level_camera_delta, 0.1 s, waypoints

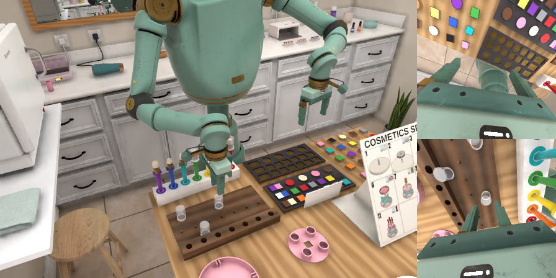R -9 616 662, 0 100 1, -40 -1 92, 35. L 351 542 930, -1 100 0, -83 0 -56, 110. Base. Camera 713, -3 55 83, 100 6 0

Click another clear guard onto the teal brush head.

R500516500499500500500 L500500500500500499500 B500500500
